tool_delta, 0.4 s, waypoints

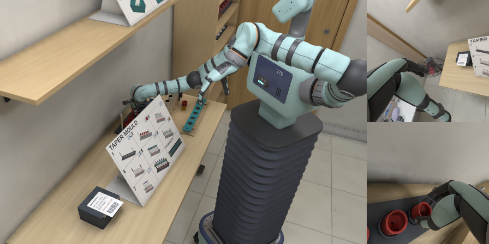R -219 1020 1404, -2 100 -1, -30 0 96, 25, tips 13 19 104, 19 57 105, 3 57 105. L 117 515 801, 0 100 0, 86 0 51, 81, tips 13 10 103, 18 -89 104, 3 -90 105. Base. Camera 1067, 3 61 79, 100 -5 0

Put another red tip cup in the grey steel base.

R500500509501499500486t501515496i499489497m500495498 L500500500 B500500500
